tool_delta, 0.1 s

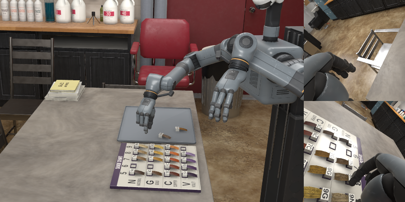R -4 772 1752, -1 100 -4, -43 -4 -90, 23, tips 17 19 124, 26 73 125, 6 44 75, -13 40 67. L 237 481 1242, 0 100 0, 54 0 84, 96, tips 17 13 122, 29 -106 123, 6 -107 125, -18 -107 121. Base. Camera 1633, 1 34 94, 100 -2 0

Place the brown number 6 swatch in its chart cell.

R504446500501500506499t500500500i500500500m500500500r500500499 L500500500 B500500500
